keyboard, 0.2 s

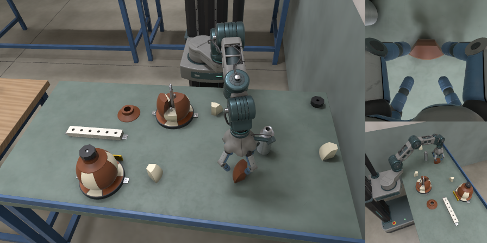R 125 848 562, 4 100 -1, -86 2 -51, 76, tips 0 -48 157, 48 0 157, 0 48 158, -47 0 157. Base. Camera 1785, -6 74 67, 100 9 0

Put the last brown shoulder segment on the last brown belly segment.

> d1 f16 w2 e2
